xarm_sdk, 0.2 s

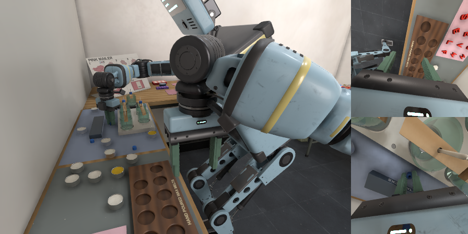R 535 -229 15, -1 0 -100, -70 71 1, 15. L 344 390 163, 0 0 -100, 100 -1 0, 70. Base. Camera 467 688 408, -25 -88 -40, -96 28 -2
right.set_servo_cartesian([535.4, -228.8, 14.8, 179.6, -0.2, -135.4])
right.set_gripper_position(116)
left.set_servo_cartesian([343.7, 389.6, 163.4, -179.9, 0.0, 89.6])
left.set_gripper_position(538)
base.move(0.0, 0.0, 0.0)

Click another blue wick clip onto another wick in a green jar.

right.set_servo_cartesian([535.4, -228.7, 16.3, 179.6, -0.2, -135.4])
right.set_gripper_position(57)
